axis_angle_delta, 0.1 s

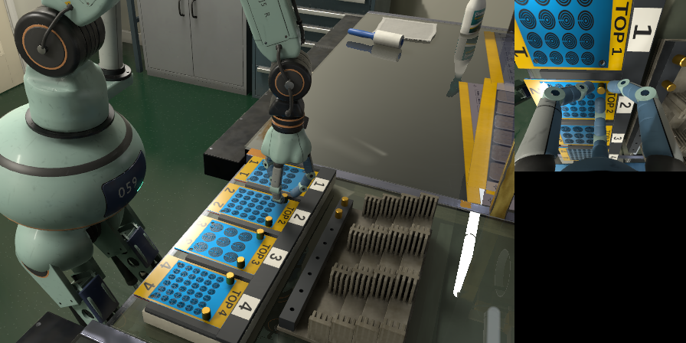R 382 78 839, -1 -1 -100, 85 -53 0, 23, tips 0 -19 146, 18 10 146, -16 9 147. Base. Camera 613 -677 1428, -29 77 -57, 93 36 1

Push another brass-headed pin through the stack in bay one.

position: 1.7 0.0 1.4; rotation: 0.00 -0.01 1.00 6.3; gripper: 2.9; thumb: 0.0 -0.3 0.0; index: 0.1 0.1 0.0; middle: -0.4 0.2 0.0
base: 0.0 0.0 0.0
